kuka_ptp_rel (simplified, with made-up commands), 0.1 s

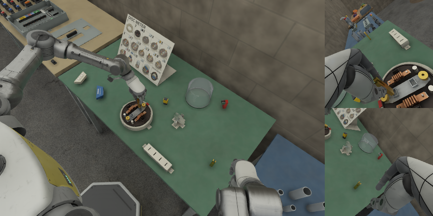R joints 56 107 -66 127 92 -35 8, 526 -437 313, 0 0 -100, 87 50 0, 9, tips 16 32 134, 17 69 136, 7 46 80, -11 44 71. L joints 65 58 -79 102 106 -42 -44, 601 153 128, 0 -4 -100, -4 100 -4, 2, tips 17 -39 134, 17 -66 135, 7 -48 68, -11 -46 60. Torso joints 871. Base. Camera 229 -372 1044, 39 36 -84, 68 -73 1

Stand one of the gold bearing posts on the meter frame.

R: GRIP(8.8)
L: PTP_REL {A1 -0.03, A2 0.06, A3 -0.06, A4 0.18, A5 -0.12, A6 0.10, A7 0.13}
L: GRIP(0.0)
